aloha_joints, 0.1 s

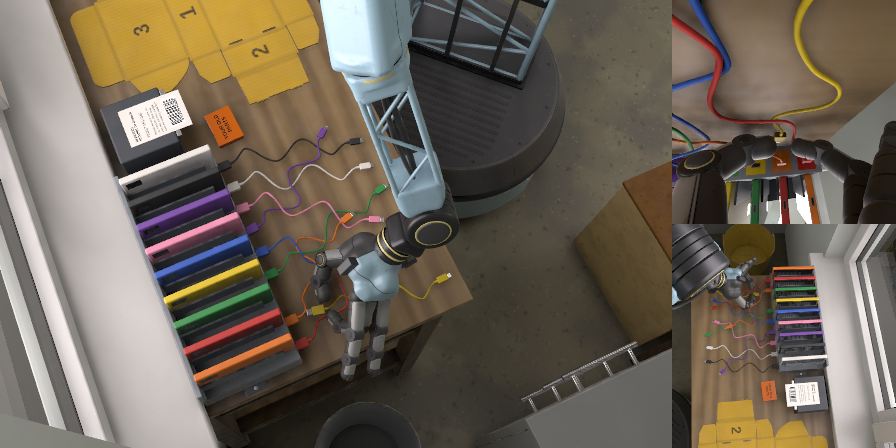R joints 14 66 27 108 54 -52 -112, 793 -23 757, 54 -38 -75, 68 72 12, 17, tips 0 -21 158, 30 125 157, 0 19 159, -30 125 156. Torso joints 564. Camera 1074 108 2052, -31 -13 -94, -38 92 0
[0.251, 1.150, 0.472, 1.881, 0.938, -0.908, -1.963, 0.11, 0.000, -0.021, 0.158, 0.030, 0.125, 0.157, 0.000, 0.019, 0.159, -0.030, 0.125, 0.156, 0.564]

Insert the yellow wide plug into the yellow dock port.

[0.229, 1.139, 0.477, 1.854, 0.986, -0.898, -1.997, 0.11, 0.000, -0.022, 0.158, 0.030, 0.125, 0.157, 0.000, 0.019, 0.159, -0.030, 0.124, 0.157, 0.564]
